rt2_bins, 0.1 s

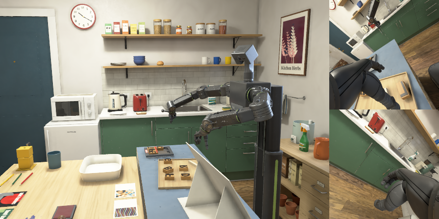R 454 -682 93, -4 -13 -99, -25 -96 14, 38, tips 13 14 104, 20 64 105, 5 64 105, -9 34 55, -18 33 50. L 417 173 120, -4 -6 -100, -29 96 -5, 81, tips 13 11 103, 20 -89 104, 6 -90 105, -8 -33 56, -18 -33 50. Base. Camera 877 1715 610, -15 -98 -16, -99 15 -1

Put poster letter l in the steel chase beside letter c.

0 128 128 128 128 128 128 134 128 128 128 128 128 128 128 128 128 128 128 128 128 128 128 127 127 128 131 126 122 0 128 128 128 128 128 128 128 128 128 128 128 128 128 128 128 128 128 128
